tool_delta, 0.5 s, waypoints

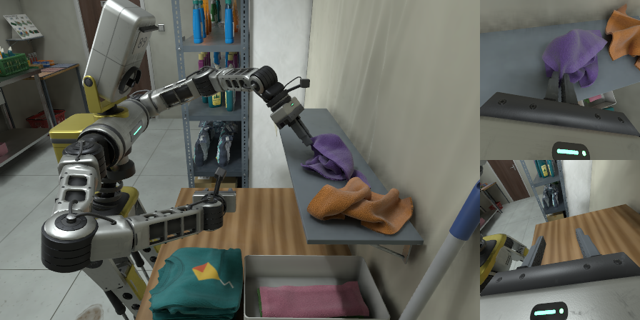R -68 506 800, 3 31 95, 100 0 -2, 60. L 188 352 823, 60 74 -30, -44 0 -90, 8. Base. Camera 1559, 0 45 89, 100 1 0

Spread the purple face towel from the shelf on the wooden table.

R500500500 L504499493500500500499 B500500500
